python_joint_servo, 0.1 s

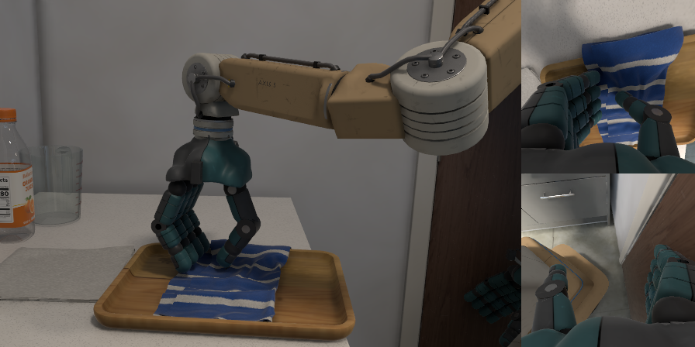R joints -23 8 65 80 -34 -15, 230 -226 621, 51 41 -75, 61 -80 -3, 156, tips 0 -96 181, 43 93 184, 14 93 184, -14 93 184, -43 93 184. L joints 9 54 83 53 -93 26, 433 570 952, 2 1 -100, -87 -49 -2, 27, tips 0 28 180, 43 -25 183, 14 -25 183, -14 -25 183, -43 -25 183. Torso joints 672. Camera -154 1108 1245, 65 -73 -21, -74 -67 3
right.servo_j([-0.410, 0.138, 1.130, 1.403, -0.599, -0.266])
right.gripper.move(0.156)
right.move_thumb(0.000, -0.096, 0.181)
right.move_index(0.043, 0.093, 0.184)
right.move_middle(0.014, 0.093, 0.184)
right.move_ring(-0.014, 0.093, 0.184)
right.move_little(-0.043, 0.093, 0.184)
left.servo_j([0.160, 0.935, 1.447, 0.919, -1.624, 0.455])
left.gripper.move(0.027)
left.move_thumb(0.000, 0.028, 0.180)
left.move_index(0.043, -0.025, 0.183)
left.move_middle(0.014, -0.025, 0.183)
left.move_ring(-0.014, -0.025, 0.183)
left.move_little(-0.043, -0.025, 0.183)
torso.move(0.672)

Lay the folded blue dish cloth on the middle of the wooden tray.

left.servo_j([0.158, 0.932, 1.445, 0.916, -1.621, 0.454])
left.gripper.move(0.028)
